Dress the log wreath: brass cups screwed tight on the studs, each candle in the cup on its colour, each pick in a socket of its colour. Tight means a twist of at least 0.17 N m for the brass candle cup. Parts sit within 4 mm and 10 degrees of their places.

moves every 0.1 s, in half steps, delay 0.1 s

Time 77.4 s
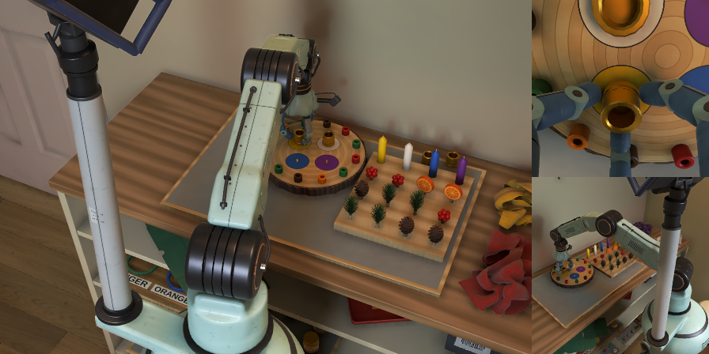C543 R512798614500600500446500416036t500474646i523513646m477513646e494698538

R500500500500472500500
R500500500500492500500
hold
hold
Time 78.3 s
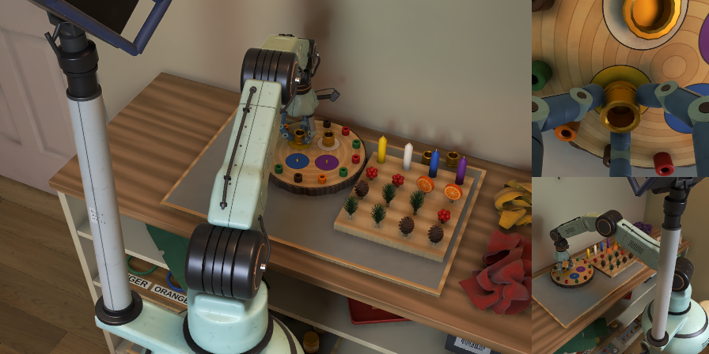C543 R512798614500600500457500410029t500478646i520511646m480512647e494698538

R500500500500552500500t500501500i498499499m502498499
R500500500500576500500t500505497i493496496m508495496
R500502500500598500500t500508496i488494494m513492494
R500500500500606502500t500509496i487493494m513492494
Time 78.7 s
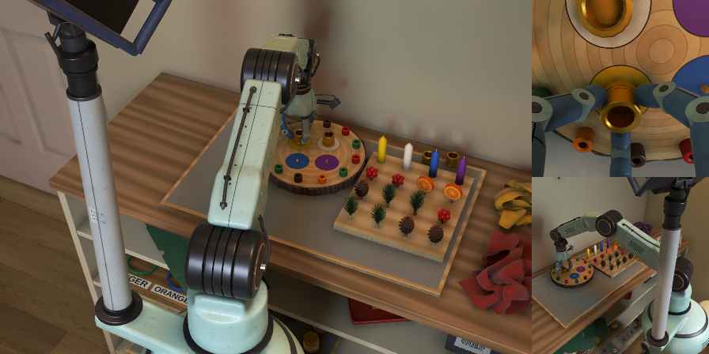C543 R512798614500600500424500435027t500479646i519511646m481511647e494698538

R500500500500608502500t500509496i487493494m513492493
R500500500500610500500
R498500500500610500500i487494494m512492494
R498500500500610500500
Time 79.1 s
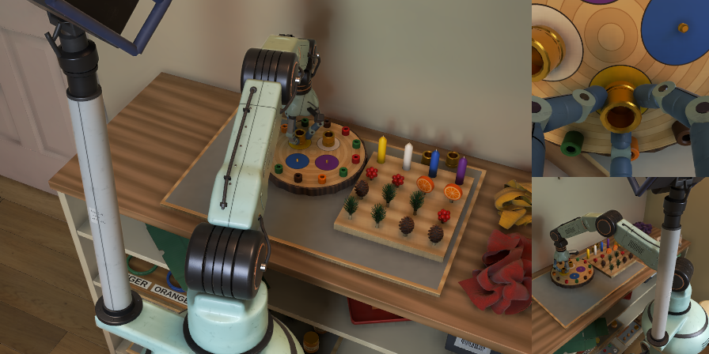C543 R512799614500600500400500500025t500480646i518510646m482511646e494698538

R500500500500610502500
R500500500500610502500
R500500500500612500500
R498500500500610500500
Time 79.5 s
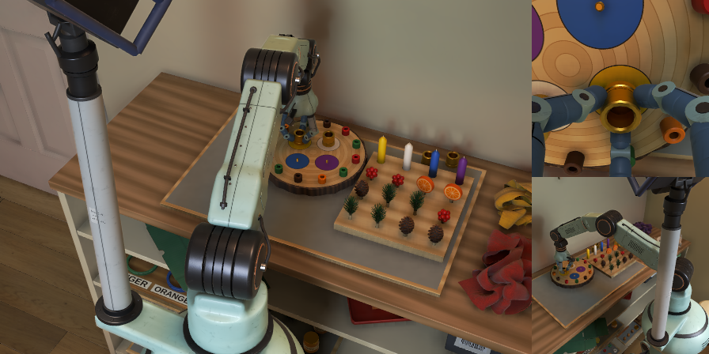C543 R512799614500600500441500581025t500479646i518510646m482511646e494698538

R498500500502610500500
R500500500502610502500
R500500500500610502500
R500500502500612502500
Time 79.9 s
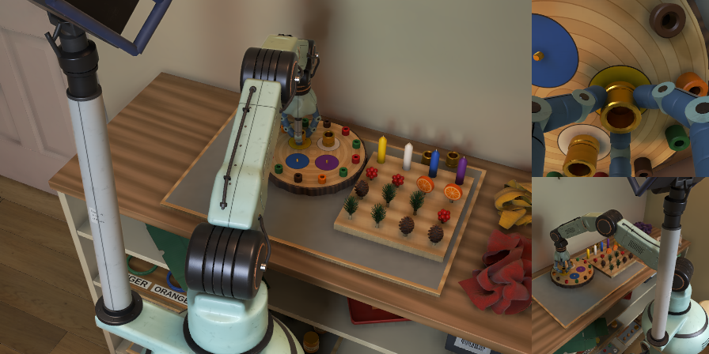C543 R511799614500600500520500598025t500480646i518510646m482510646e494697537

R500500502500612500500
R500500500500610500500
R500500500500610502500
R500500502500610502500
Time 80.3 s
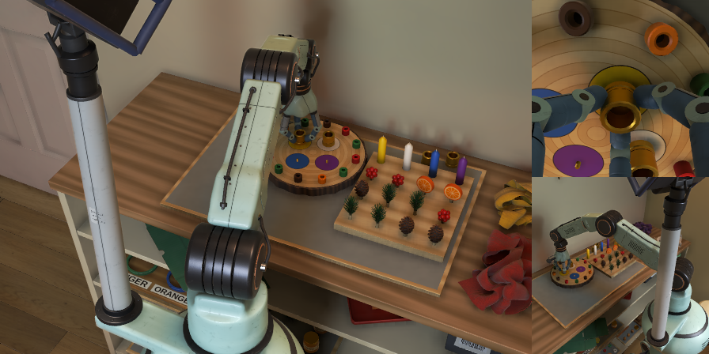C543 R511799614500600500581500559025t500479646i518510646m482510646e494698538

R500500502500610500500
R500500500502608500500
R500500500502608500500
R500500500500612500500
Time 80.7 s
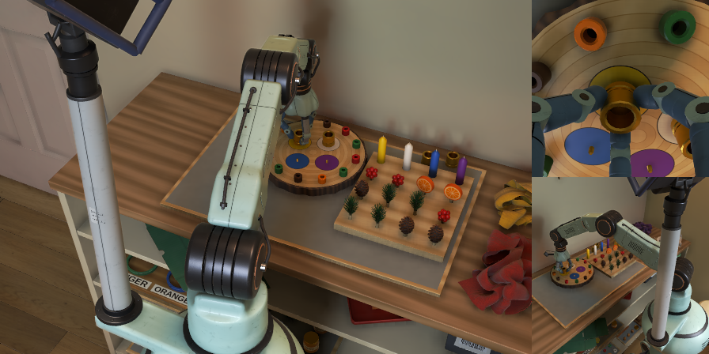C543 R511799614500600500595500470025t500480646i518510646m482510646e494698538

R500500500500610502500
R500500500500610502500
R500500500500606500500
R500500500500586500500
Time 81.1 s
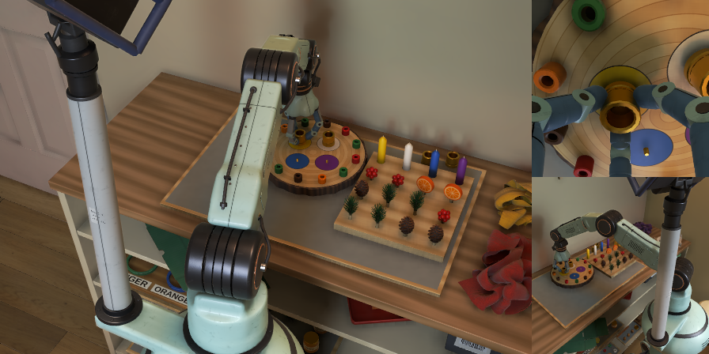C543 R512799614500600500551500414025t500479646i518510646m482511646e495698538

R500500500500560500500
R500500500500530500500
hold
hold
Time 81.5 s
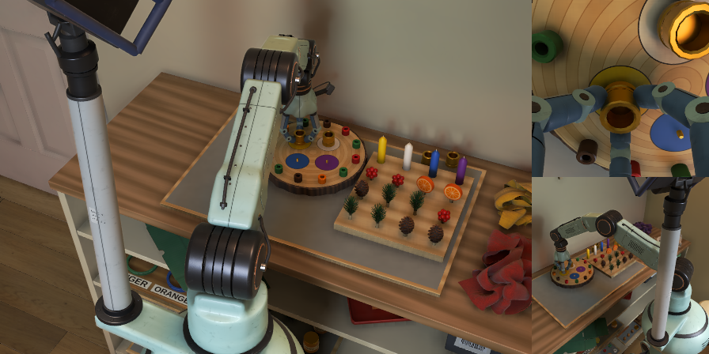C543 R512799614500600500497500400025t500480646i518510646m482511646e494698538

R500500500500498500500t500507498i490496496m510494496
R500500500500494500500t500502499i497498499m503498499
R500500500500482500500t500499500i501500500m499501500
R500500500500468500500t500497500i503501500m497502500
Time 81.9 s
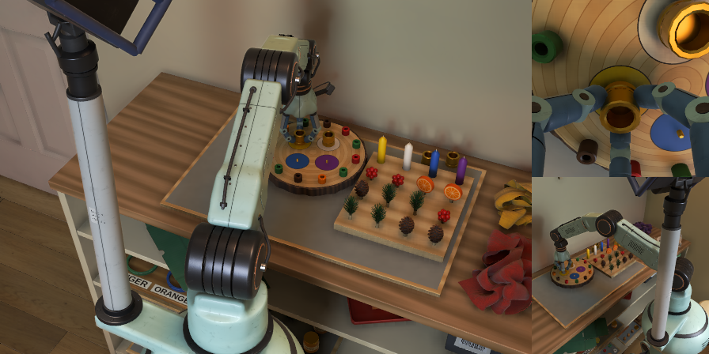C543 R512799614500600500497500400026t500479646i518510646m481510646e494698538

R500500500500458500500t500497500i503502500
R500500500500450500500
R500500500500426500500i502501500m498501500
R500500500500404498500t500499500
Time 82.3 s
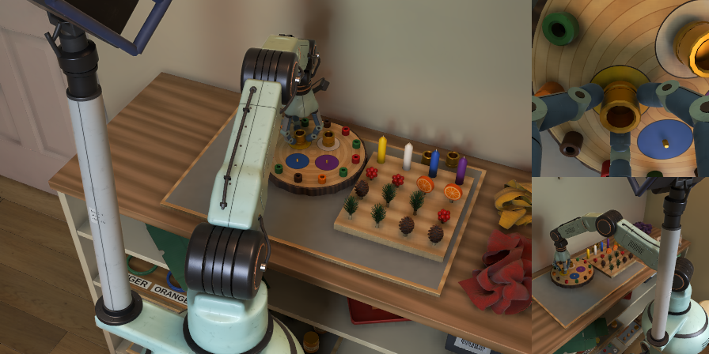C543 R512799614500600500527500404033t500476646i521512646m479512646e494698538

R500500500500392498500t500498500i501501500
R500500500500388500500i501501500
R500500500500390500500
R500500500500390500500
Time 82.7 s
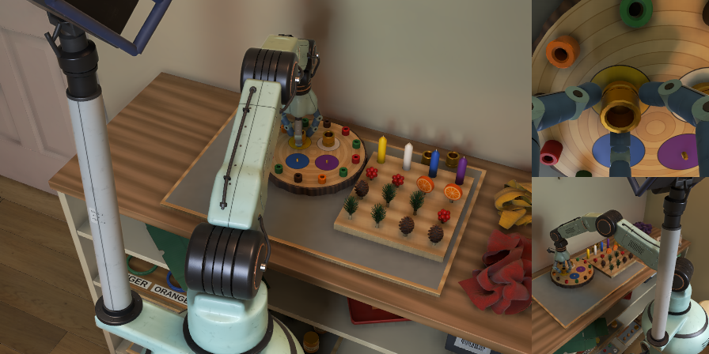C543 R512799614500600500587500451036t500474646i522513646m477513646e494698538

R500500500500390498500
R500500500500390498500
R500500500500390500500
R500500500500390500500
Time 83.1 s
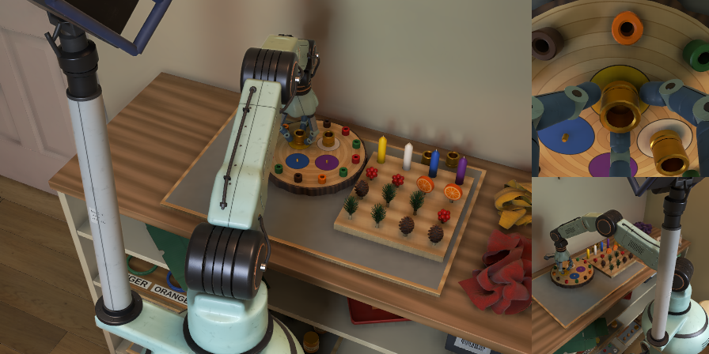C543 R512799614500600500598500522037t500474646i523513646m477513646e494697538

R500500500500388498500
R500500500500390498500
R500500500500390500500
R500500500498390500500
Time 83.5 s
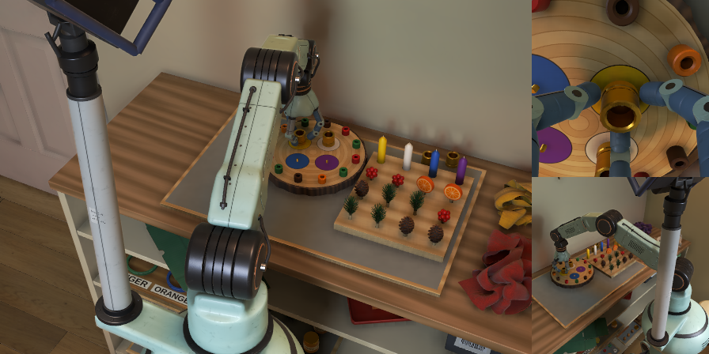C543 R512799614500600500540499592037t500474646i523513646m477513646e494697537

R500500500500390498500
R500500500500392498500
R500500500500390498500
R500500502500390500500
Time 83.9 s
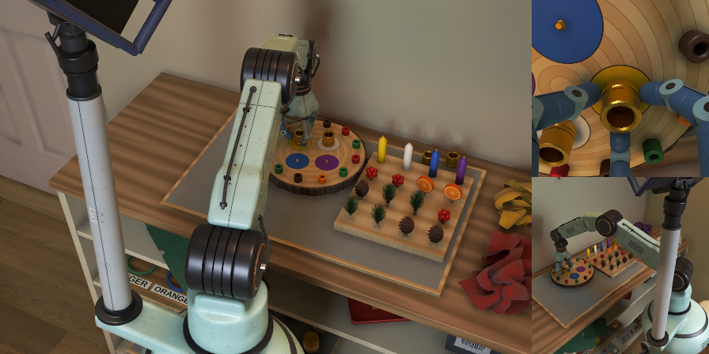C543 R512799614500600500459500591037t500474646i523513646m477513646e494697538

R500500500500390500500
R500500500500390498500
R500500500500390498500
R500500500500394498500
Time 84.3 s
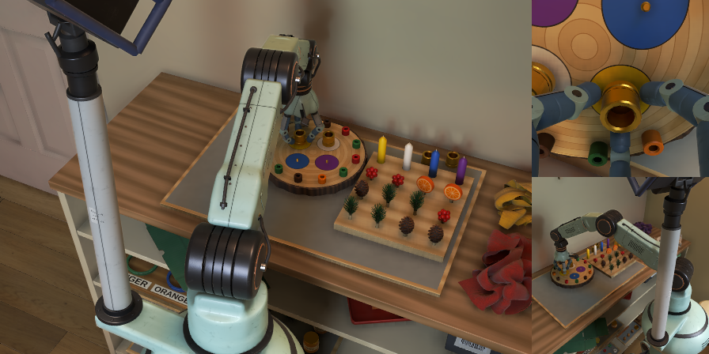C543 R512799614500600500405500531037t500474646i523513646m477513646e494697538

R500500500500416498500
R500500500500442500500
R500500500500470500500
hold
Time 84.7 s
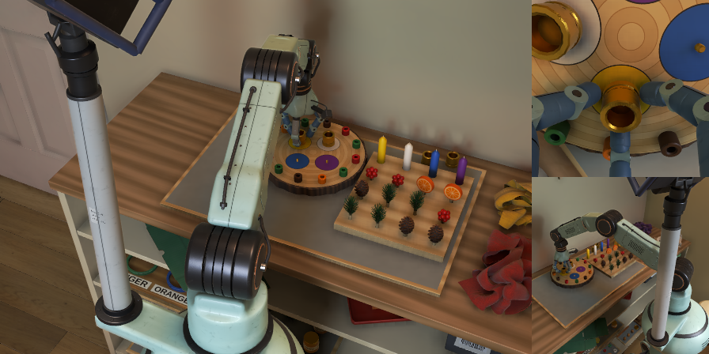C543 R512799614500600500405500468037t500474646i523513646m477513646e494698538

hold
Rt500504500i496498500m504498500
R500500500500502500500
R500500500500504500500t500504500i496498500m504498500
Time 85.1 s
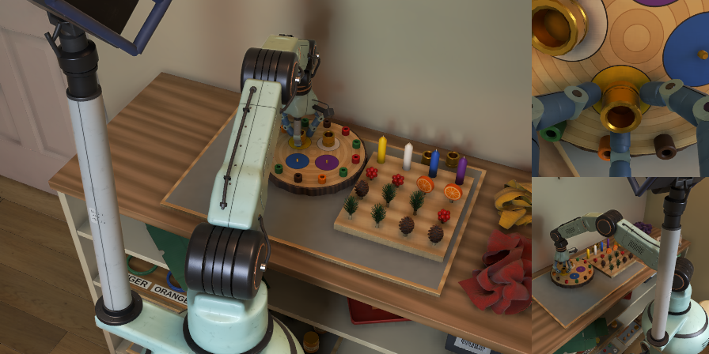C543 R512799614500600500406500465035t500474646i522513646m478513647e494697538

R500500500500508500500t500504500i496498500m504498500
R500500500500520500500t500504500i501500500m501500500
R500500500500532500500t500503499i495497498m505497498
R500500500500542500500t500510495i485492492m515491492
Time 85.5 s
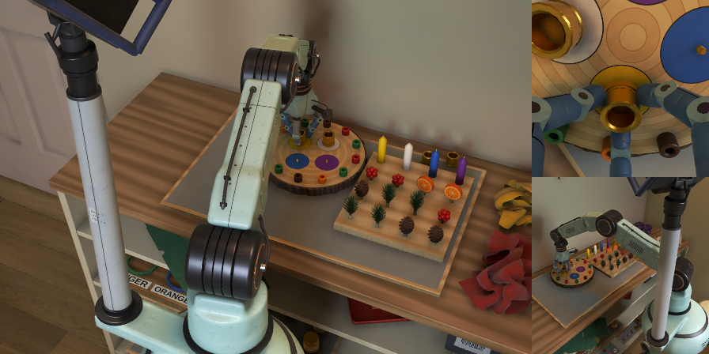C543 R512799614500600501404500473029t500478647i520511647m481512647e494697538

R500502500500554502500t500517491i476487486m523485486
R500500500500578502500t500519490i475486484m525485484
R500500500500598500500t500518491i475487485
R500500500500606500500
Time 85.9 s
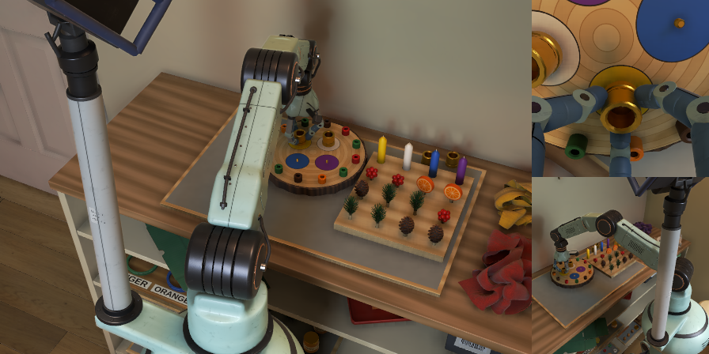C543 R512799614500600500401500516025t500480645i518510646m482510646e495698538

R500500500500610502500i476487486m524486485
R500500500500610502500
R500500500500610502500
R500500500500610502500
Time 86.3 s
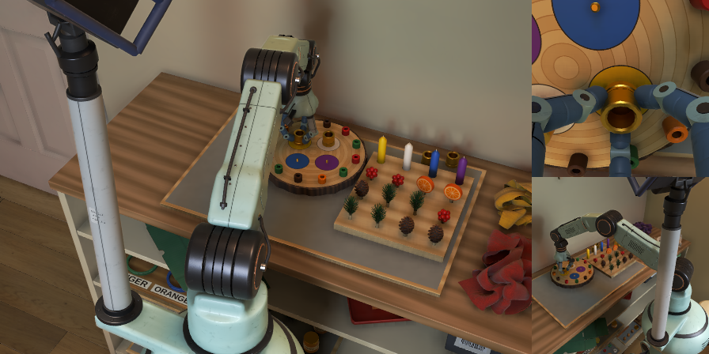C543 R512799614500600500444500583025t500480645i518511646m482510646e494698538

R500500500500610502500
R500500500500612500500
R500500500500610500500
R500500500500610502500
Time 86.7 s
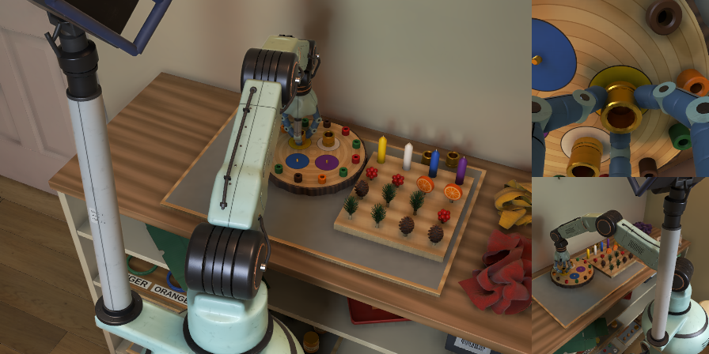C543 R512799614500600500525500597025t500480645i518511646m482510646e494698538

R502500500500610502500
R500500500500610500500
R500500500502610500500
R500500500502610500500
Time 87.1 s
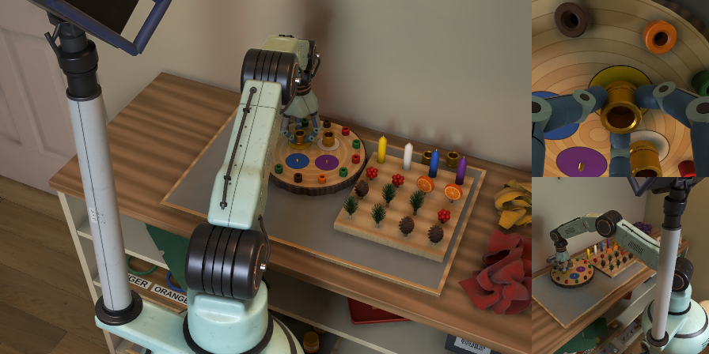C543 R512799614500600499583500556025t500480646i518510646m482510646e494698538

R500500500500610502500
R500500500500610502500
R500502500500610500500
R500502500500610500500
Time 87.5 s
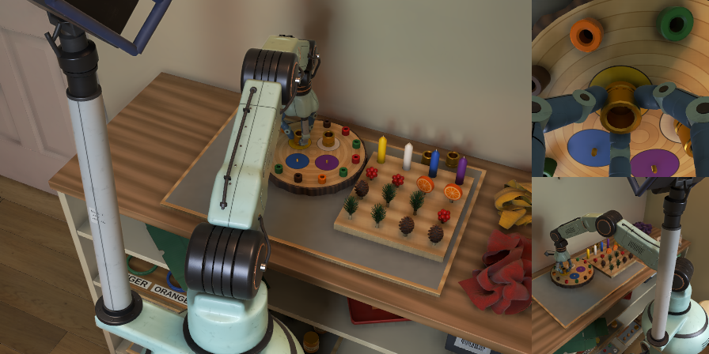C543 R511799614500600500594500465025t500480646i518511646m482510646e495698538

R500500500500608500500
R500502500500586500500
R502502500500560500500
R502502500500534500500
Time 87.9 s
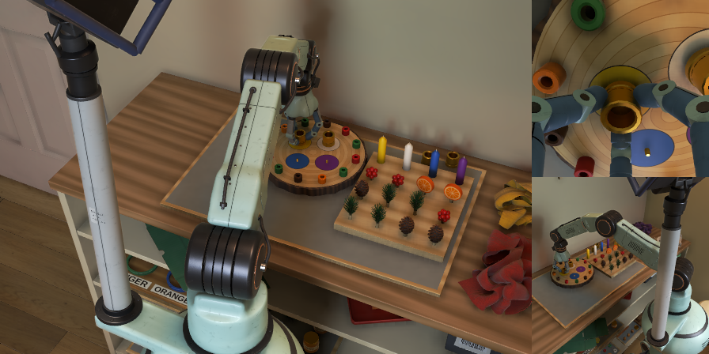C543 R511799614500600500550500414025t500480646i519509646m483511646e494698538

Ri474491486
hold
Ri473493486m521483486
R500500500500504500500t500519490i471492484m523481484
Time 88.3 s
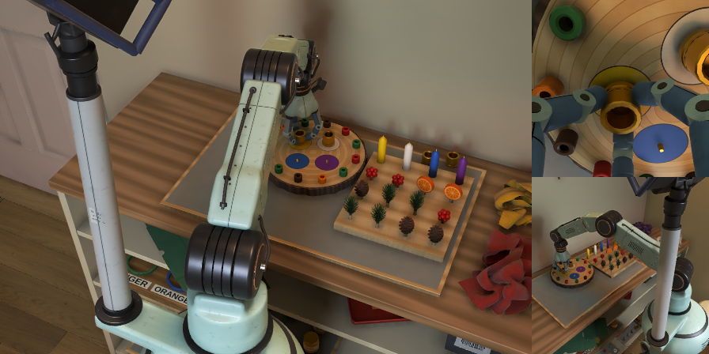C543 R511799614500600500531500405025t500480645i520508646m484512646e494698538

R500500500500528500500t500520489i470491483m524480482
R500500500500548500500
R500500500500536500500i470491483
R500500500500514500500
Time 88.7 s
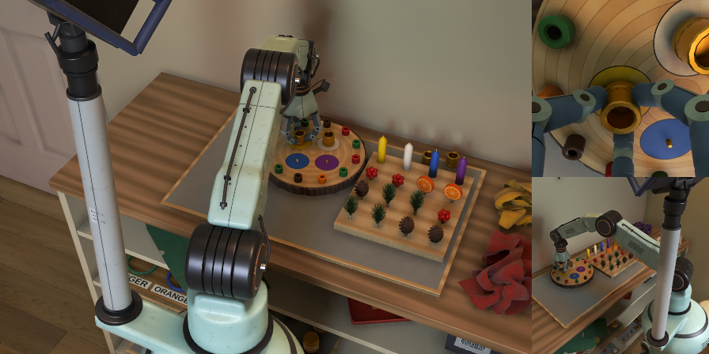C543 R511799614500600500513500401024t500480645i519508646m484512646e494698538

Ri469492482m522478482
hold
R500500500500502500500i469493482m521476482
R500500500500516500500
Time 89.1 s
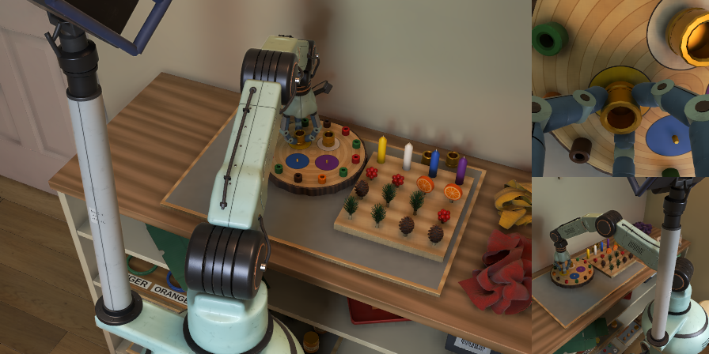C543 R511799614500600500507500400024t500480645i519508645m485513645e494698538

R500500500500526500500
R500500500500520500500i468494482m521476482
hold
Ri468495482m520475482
